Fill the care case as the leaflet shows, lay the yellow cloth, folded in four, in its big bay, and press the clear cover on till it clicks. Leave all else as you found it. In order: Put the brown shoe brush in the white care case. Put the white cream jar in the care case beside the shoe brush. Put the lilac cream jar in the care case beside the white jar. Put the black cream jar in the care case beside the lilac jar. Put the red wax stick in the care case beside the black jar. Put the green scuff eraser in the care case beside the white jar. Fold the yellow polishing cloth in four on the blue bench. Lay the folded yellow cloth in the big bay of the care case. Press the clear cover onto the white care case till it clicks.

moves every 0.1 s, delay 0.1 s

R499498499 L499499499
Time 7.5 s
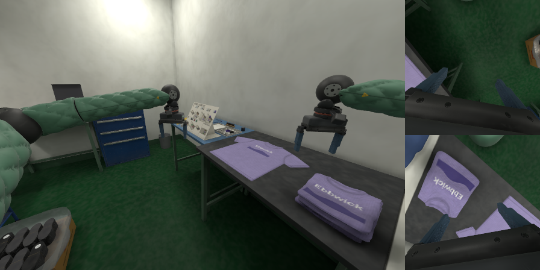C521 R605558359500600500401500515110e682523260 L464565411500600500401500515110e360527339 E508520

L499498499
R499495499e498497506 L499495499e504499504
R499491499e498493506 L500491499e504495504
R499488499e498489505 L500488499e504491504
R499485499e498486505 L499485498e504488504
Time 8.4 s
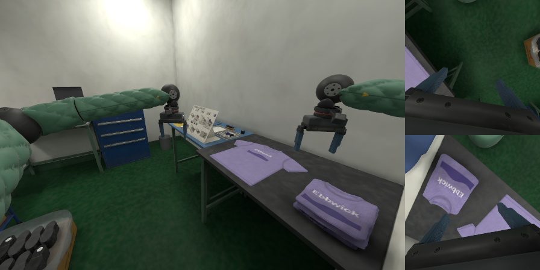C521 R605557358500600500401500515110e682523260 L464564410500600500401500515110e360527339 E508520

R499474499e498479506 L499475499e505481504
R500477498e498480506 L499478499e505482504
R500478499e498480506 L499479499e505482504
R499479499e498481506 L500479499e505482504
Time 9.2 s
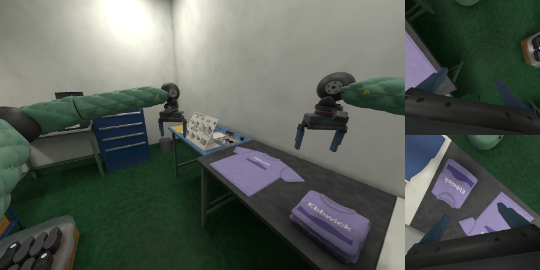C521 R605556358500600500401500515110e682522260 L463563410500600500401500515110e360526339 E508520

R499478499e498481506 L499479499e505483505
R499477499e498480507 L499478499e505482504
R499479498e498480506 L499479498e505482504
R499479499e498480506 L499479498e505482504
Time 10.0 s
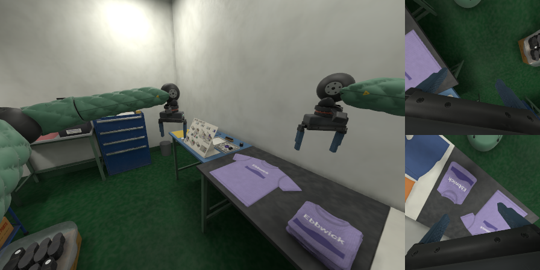C521 R605557358500600500401500515110e682522260 L464563410500600500401500515110e360527339 E508520

R499479498e498481507 L499479499e505483504
R499477499e498480507 L499477499e505482505
R499477499e498478507 L499478499e505481504
R499478498e497479507 L499479498e505482504
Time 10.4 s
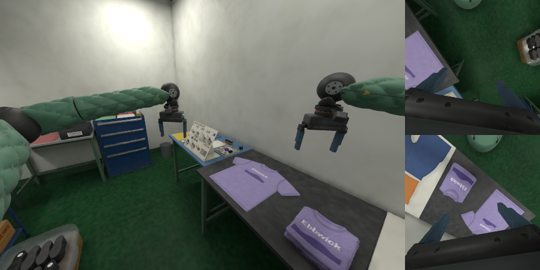C521 R605556358500600500401500515110e682522260 L463563410500600500401500515110e360527339 E508520

R499478498e497480507 L499479498e505482504
R499479499e497481507 L499479499e505483505
R499479499e498481507 L499479499e505483505
R499478499e497480507 L499478499e505481505
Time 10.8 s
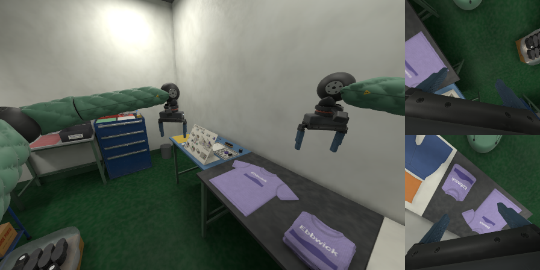C521 R605556358500600500401500515110e682522260 L463563410500600500401500515110e360526338 E508520

R499477499e497479507 L499478499e505481505
R499478498e497480507 L499478498e506482505
R499479498e497480507 L499479499e505483505
R499480499e497481507 L499480499e505483505
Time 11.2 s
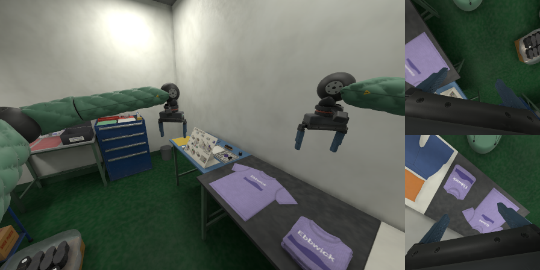C521 R605556358500600500401500515110e682522259 L463563410500600500401500515110e360526338 E508520

R499480499e497481508 L499480499e505483505
R498479499e497480508 L499479499e505482505
R499478499e497479507 L499478498e506481505
R499478499e497480507 L499479498e506482505
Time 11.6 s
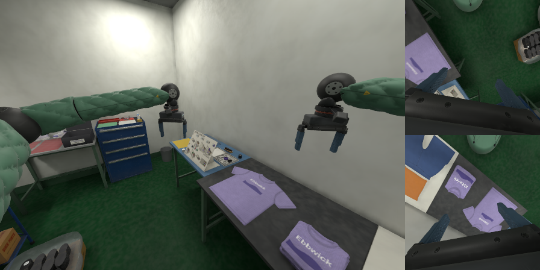C521 R605557358500600500401500515110e682522259 L463563410500600500401500515110e360527338 E508520

R499481498e498482507 L499482498e505484505
R499485498e498483507 L499485499e505486506
R499489499e498487507 L499489499e505490505
R499493499 L499494499e505497505
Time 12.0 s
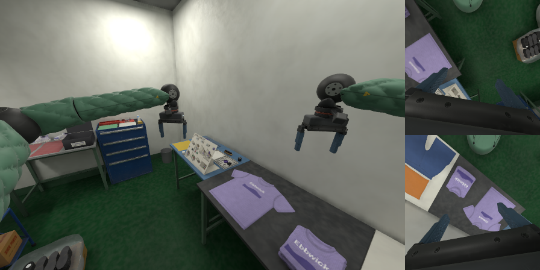C521 R605558358500600500401500515110e682523259 L463564410500600500401500515110e360527338 E508520

L499497499e506500505
hold
hold
hold
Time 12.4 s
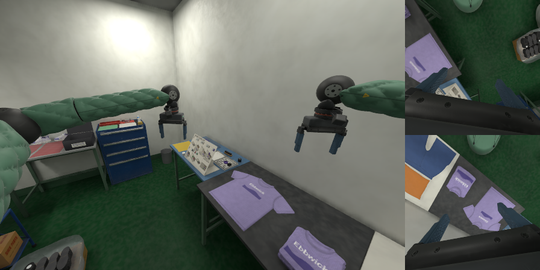C521 R605558358500600500401500515110e682523259 L463565410500600500401500515110e360527338 E508520

E499503
E494521
E485551
E476580
E472593
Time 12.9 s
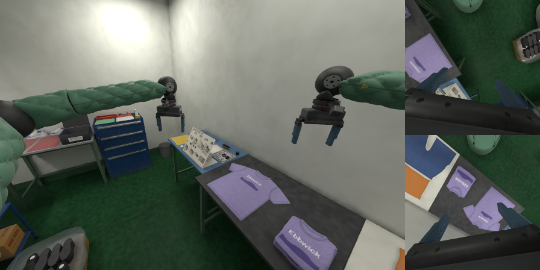C526 R602556361500600500401500513110e682521264 L459563409500600500401500513110e357525335 E507525

E474585
E482558
hold
hold
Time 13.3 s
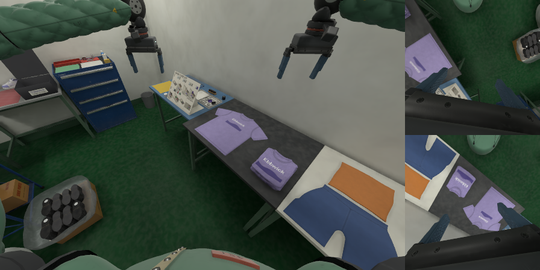C546 R586547375500600500400500502110e676512288 L439554408500600500400500502110e346516323 E501546

hold
hold
hold
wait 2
B501501500
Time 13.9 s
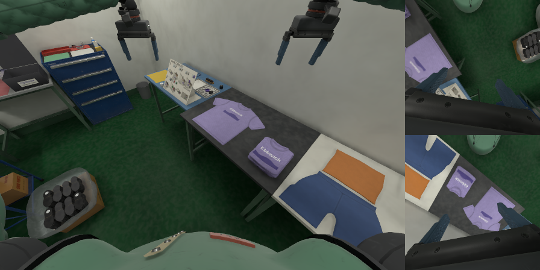C549 R584546377500600500400500500110e675511291 L436553408500600500400500500110e344515321 E500548

B502503499
B503505497
B505507496
B506510496
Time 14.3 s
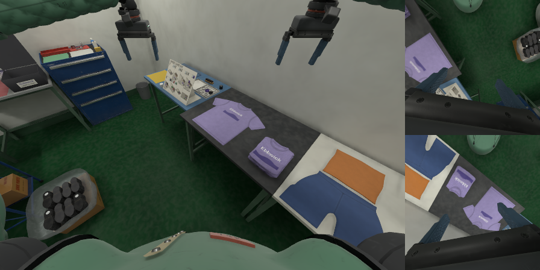C549 R584546377500600500400500500110e675511291 L436553408500600500400500500110e344515321 E500548

B508512495
B509514494
B510516493
B512519492
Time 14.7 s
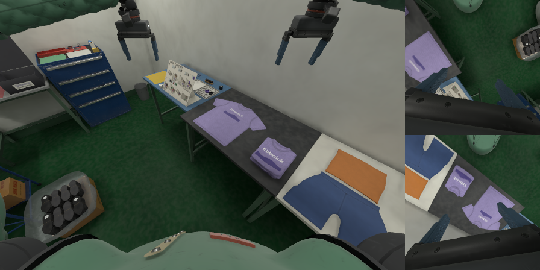C549 R584546377500600500400500500110e675511291 L436553408500600500400500500110e345515320 E500548

B514520491
B515523490
B516525490
B518527488
